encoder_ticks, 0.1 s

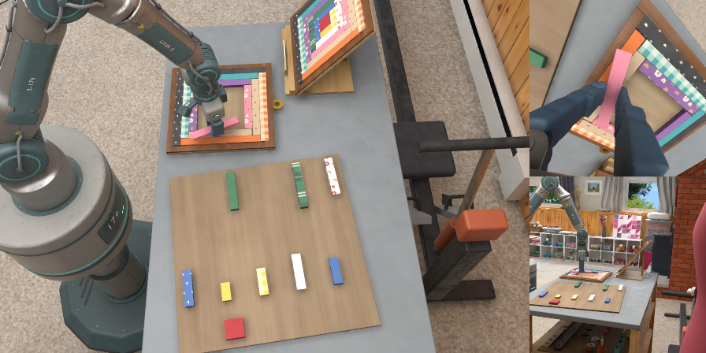R joints -36 28 124 6 28 -3, 381 270 63, -3 4 -100, -55 83 5, 19. Torso joints 220. Base. Camera 693 -458 1163, -12 47 -88, 98 18 -4
1639,2372,3454,2121,2363,2012,19,220,0,0,2048

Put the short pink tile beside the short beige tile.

1595,2396,3411,2124,2366,2219,14,220,0,0,2048
